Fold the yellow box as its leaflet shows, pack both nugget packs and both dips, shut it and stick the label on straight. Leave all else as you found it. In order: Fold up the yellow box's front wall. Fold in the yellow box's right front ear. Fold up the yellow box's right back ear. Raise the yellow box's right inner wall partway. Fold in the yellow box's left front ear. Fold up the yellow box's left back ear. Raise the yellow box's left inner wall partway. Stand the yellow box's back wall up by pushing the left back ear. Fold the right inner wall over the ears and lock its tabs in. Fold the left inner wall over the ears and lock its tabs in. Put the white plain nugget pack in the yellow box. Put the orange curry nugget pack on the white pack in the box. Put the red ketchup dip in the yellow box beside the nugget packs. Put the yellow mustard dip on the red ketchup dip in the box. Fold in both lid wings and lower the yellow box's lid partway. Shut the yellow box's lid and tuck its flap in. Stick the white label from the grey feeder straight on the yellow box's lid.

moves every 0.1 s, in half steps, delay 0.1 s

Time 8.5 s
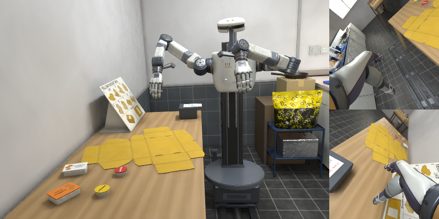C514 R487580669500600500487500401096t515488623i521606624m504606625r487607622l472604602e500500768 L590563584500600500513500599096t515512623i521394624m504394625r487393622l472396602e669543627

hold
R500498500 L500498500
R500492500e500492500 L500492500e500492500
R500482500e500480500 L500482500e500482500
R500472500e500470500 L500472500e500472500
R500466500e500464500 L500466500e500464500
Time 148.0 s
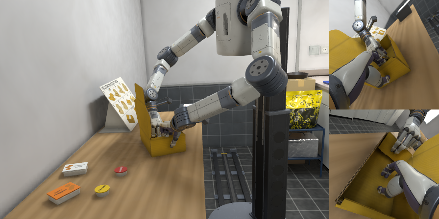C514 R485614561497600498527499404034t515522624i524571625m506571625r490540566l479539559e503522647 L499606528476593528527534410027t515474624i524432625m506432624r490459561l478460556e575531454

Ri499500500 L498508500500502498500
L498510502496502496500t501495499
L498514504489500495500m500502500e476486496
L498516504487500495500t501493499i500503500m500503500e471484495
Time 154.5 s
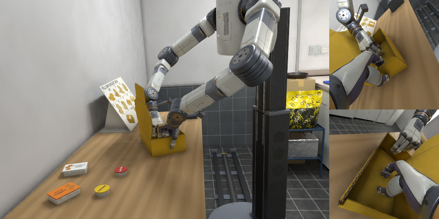C514 R486614562497600498527499404035t516521624i524572626m506571625r490540566l479539559e503522647 L500608527486599509528512405009t516469623i523443623m506447624r490457552l478458551e562522452

Ri500501500 L499500494t500510501i500488502m500483501r500502502l500501501
L498488496t500523500i501477502m500477501r500502506l501502505
R498504504t500502500 L498474498t500521501i501475502m500474501r500502511l501501503
R498486504t499502500 L498458500498500496500m500481500r500501507l501501505
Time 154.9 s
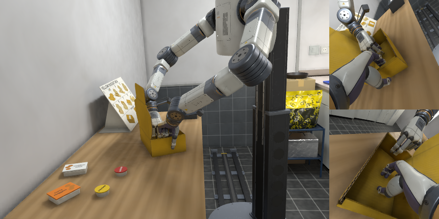C514 R485614562497600499528500404035t516521624i525572625m506571625r490540566l479539559e503521647 L500606526489599509529512405045t516486624i523425625m506426625r490459557l478460554e562521452

R502454504i499500500 L498446500494500497500i500492500r500500502l501501504e486460481
R506420503t499500500i499499500 L498436502487500495500r500500502e480456482
R513404507 L506434497487492493500l500500502
R514402515i500499500 L517440488493478493500
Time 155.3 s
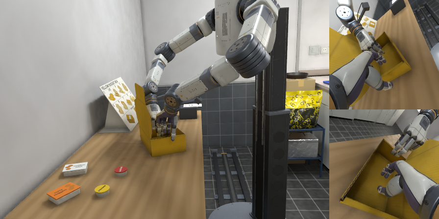C514 R486603562497600499527500404034t515523624i524572625m506571625r490540566l479539559e500515651 L499594526491600503529505405067t515494624i524412626m506412625r490460563l479461558e560514448

R507410531e493436551 L527452471497468494500r500500502l500500501
R501424554500502500500 L530464457502464496500
R495444575500508498500 L529476447501462494500
R491460589500516496500 L529486443501464494500
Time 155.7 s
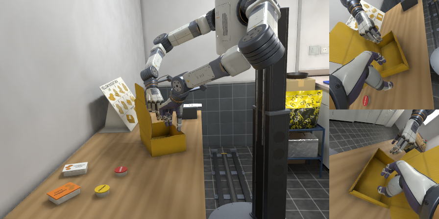C514 R487585571496600499526500404034t515523624i524572625m506571625r490540566l479539559e498502662 L505585519495600500550502413067t515495625i524412626m506412625r490460566l478461560e567508442

R488472598500520496500 L526492441499464494500
R486478598502522498500 L524494439499464494500
R484482598502522498500 L519496452500472496500
R483482596500522496500 L510498475500486498500
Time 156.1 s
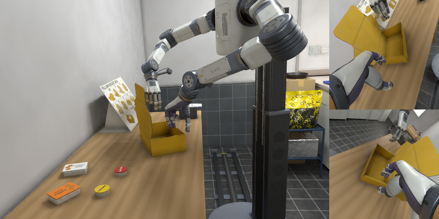C514 R484579591498600500512500401034t515523624i524572625m506571625r490540566l479539559e507496679 L510583507499600499571500429067t515495625i524412626m506412625r490460566l478461560e580503437

R484484598500522496500
R484484600502522498500
R488486580502518498500
R496492541
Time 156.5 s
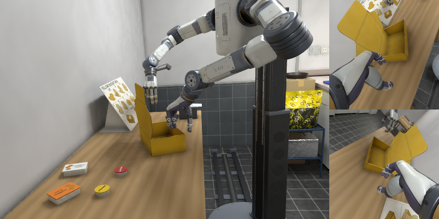C514 R481576611500600500496500400034t515523624i524572625m506571625r490540566l479539559e520491693 L511583505500600499573500432067t515495625i524412626m506412625r490460566l478461560e583502436

hold
hold
hold
hold
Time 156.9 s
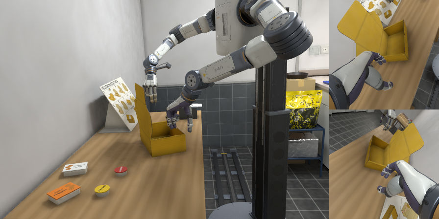C514 R481575613501600500494500400034t515523624i524572625m506571625r490540566l479539559e523489696 L511583505500600499573500432067t515495625i524412626m506412625r490460566l478461560e582502436

hold
L502500502
R502500502 L504498502
hold
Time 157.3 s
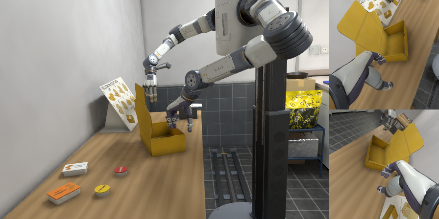C514 R481575614501600500494500400034t515523624i524572625m506571625r490540566l479539559e523490695 L511583506500600499573500432067t515495625i524412626m506412625r490460566l478461560e582502436

hold
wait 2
L502502502 B500501499
L504502502500498500500 B501502497
R498500498500498500500 L506500501 B502503496
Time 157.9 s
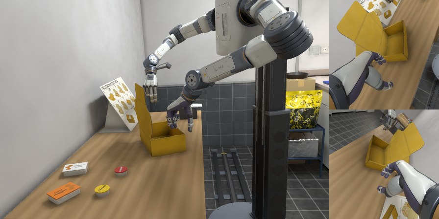C514 R481575614501600500494500400034t515523624i524572625m506571625r490540566l479539559e523489696 L512582506500600499573499431067t515495625i524412626m506412625r490460566l478461560e583502436

R496502498 L506500501502498500500 B501504495
R496502498500496500500 L508500503500496500500 B501506493
R498500500 L510500503500496500500 B502507491
R496498500500496500500 L513500505500496500500 B503508490
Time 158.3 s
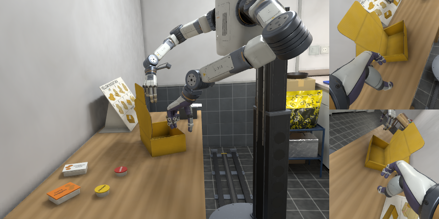C514 R481575614501600500494500400034t515523624i524572625m506571625r490540566l479539559e524490694 L512582506500600499573500432067t515495625i524412626m506412625r490460566l478461560e581502434

R494500501500496500500 L511500505500496500500 B503508489
R492502499500494500500 L513502507500494500500 B502509488
R494502501500494500500 L515502507500494500500 B502511487
R496498500500494500500 L519500506500494500500 B504512486
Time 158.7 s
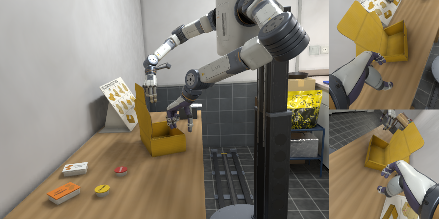C514 R481575614501600500494500400034t515523624i524572625m506571625r490540566l479539559e527490693 L512583506500600499573500432067t515495625i524412626m506412625r490460566l478461560e578502431

R494498499500494500500 L519500504500494500500 B504512485
R490500499500492500500 L515502507500494500500 B503513484
R490502501500492500500 L515500509500492500500 B503514483
R490500501500492500500 L517500508500492500500 B503514482
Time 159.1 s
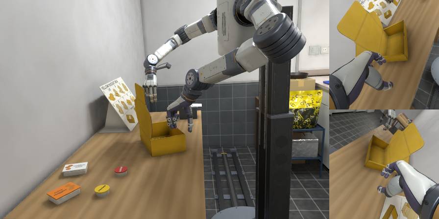C514 R481575614501600500494500400034t515523624i524572625m506571625r490540566l479539559e531491689 L511583506500600499573500432067t515495625i524412626m506412625r490460566l478461560e573503426

R490500501500492500500 L521500510500492500500 B503515481
R488500499500492500500e485496491 L519500510500492500500 B503516481
R488500499500492500500 L517500510500492500500 B503516481
R484500500500492500500 L517500508500492500500 B502516481
